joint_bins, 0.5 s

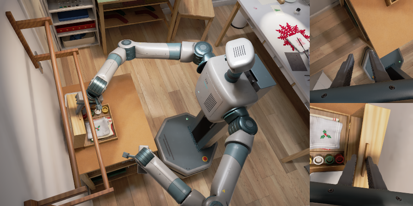R joints 81 27 -69 84 57 -89 -38, 802 -166 260, 45 -1 -89, 89 -2 45, 26. L joints 99 44 -100 109 -78 78 42, 563 190 221, -6 -16 -98, -35 -92 17, 39. Torso joints 707. Base. Camera 739 435 1448, -26 -40 -88, -93 34 13

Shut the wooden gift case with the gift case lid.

128 130 130 134 136 119 131 29 128 128 128 128 128 128 128 78 128 128 128 128
